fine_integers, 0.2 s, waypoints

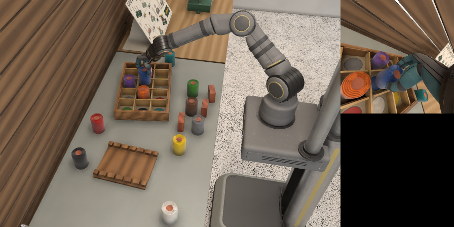R 624 -147 918, 2 -1 -100, 80 -60 2, 45, tips 12 9 104, 17 67 106, 3 66 105. Base. Camera 284 1014 1878, 13 -69 -71, -98 -19 0
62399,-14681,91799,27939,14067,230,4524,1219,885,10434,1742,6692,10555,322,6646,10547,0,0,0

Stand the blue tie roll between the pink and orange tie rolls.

62398,-14656,88826,28071,14071,-6,3081,1341,2694,10226,1694,5636,10433,315,5900,10439,0,3,0
